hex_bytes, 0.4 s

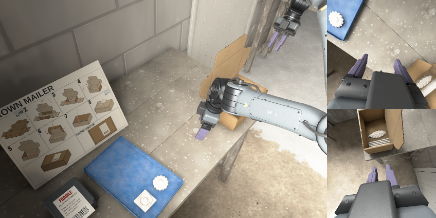R 522 642 983, -39 83 -39, -71 0 71, 26. L 159 726 572, -20 98 6, 25 0 97, 77. Base. Camera 1630, 2 74 67, 100 -3 0

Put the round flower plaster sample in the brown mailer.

800800800800800800B9DA4E36D8C08C47EE47D2D8800800800
